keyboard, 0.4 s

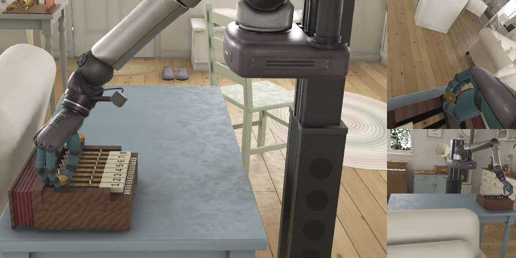R -258 530 1071, 0 100 0, -65 0 -76, 17, tips 15 30 124, 23 62 125, 5 64 125, -10 42 56, -22 42 51. Base. Camera 1431, 1 36 93, 100 -2 0

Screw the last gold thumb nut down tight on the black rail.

> e41 x15 thumb 1 1 -1 index 0 -1 -1 middle 0 -1 -1 ring 0 1 0
